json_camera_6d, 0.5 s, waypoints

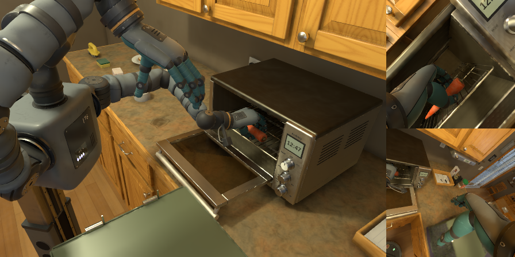R -48 -65 536, 0 83 56, 98 11 -15, 96, tips 15 -12 123, 21 106 124, 4 106 125, -13 107 122, -28 104 102. L 231 15 994, 53 48 69, -79 59 19, 24, tips 15 -24 124, 20 -65 125, 4 -61 125, -12 -57 121, -28 -88 110. Camera 1633, 0 -83 -56
{"right": {"position": [-0.048, -0.065, 0.536], "rotation": [0.188, -0.551, 0.813, 0.982, 0.107, -0.154], "gripper": 0.096, "thumb": [0.015, -0.012, 0.123], "index": [0.021, 0.106, 0.124], "middle": [0.004, 0.106, 0.125], "ring": [-0.013, 0.107, 0.122], "little": [-0.028, 0.104, 0.102]}, "left": {"position": [0.231, 0.015, 0.994], "rotation": [0.317, 0.647, -0.693, -0.785, 0.589, 0.191], "gripper": 0.024, "thumb": [0.015, -0.024, 0.124], "index": [0.020, -0.065, 0.125], "middle": [0.004, -0.061, 0.125], "ring": [-0.012, -0.057, 0.121], "little": [-0.028, -0.088, 0.110]}}

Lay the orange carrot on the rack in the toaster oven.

{"right": {"position": [-0.048, -0.065, 0.536], "rotation": [0.188, -0.552, 0.813, 0.982, 0.107, -0.154], "gripper": 0.096, "thumb": [0.015, -0.012, 0.123], "index": [0.021, 0.106, 0.124], "middle": [0.004, 0.106, 0.125], "ring": [-0.013, 0.107, 0.122], "little": [-0.028, 0.104, 0.102]}, "left": {"position": [0.247, 0.017, 1.008], "rotation": [0.315, 0.647, -0.695, -0.784, 0.590, 0.194], "gripper": 0.010, "thumb": [0.015, -0.040, 0.120], "index": [0.021, -0.056, 0.123], "middle": [0.004, -0.056, 0.123], "ring": [-0.012, -0.056, 0.121], "little": [-0.028, -0.089, 0.110]}}
